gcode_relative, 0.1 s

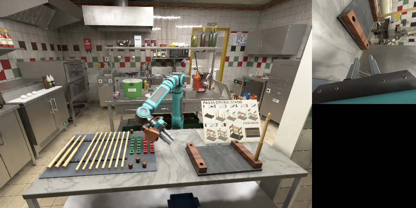R 571 -394 128, 73 48 -49, 33 37 87, 27. Base. Camera 1146 -753 589, -85 40 -34, 42 91 0

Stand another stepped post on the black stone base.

G91 G1 X-12.1 Y-15.1 Z-1.7 A1.8 B2.0 C-3.2 S26.8
